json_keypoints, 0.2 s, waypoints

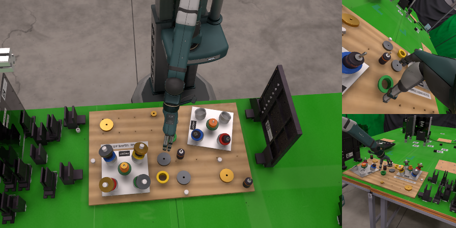R 547 -193 80, 0 0 -100, 92 -39 0, 96, tips 15 -12 123, 21 106 124, 4 106 125. Base. Camera 1157 -405 1448, -46 15 -88, 22 97 6
{"arm": {"points": [546.8, -192.7, 199.9, 493.5, -170.2, 79.9, 600.2, -215.7, 80.0], "thumb": [15.2, -12.1, 123.0], "index": [21.0, 106.2, 124.0], "middle": [4.2, 106.4, 125.4]}, "base": [0.0, 0.0, 0.000]}

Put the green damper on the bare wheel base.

{"arm": {"points": [546.7, -192.9, 199.9, 497.4, -172.0, 79.9, 596.2, -214.0, 80.0], "thumb": [15.2, -1.1, 124.0], "index": [21.0, 94.2, 125.0], "middle": [4.2, 94.4, 125.4]}}
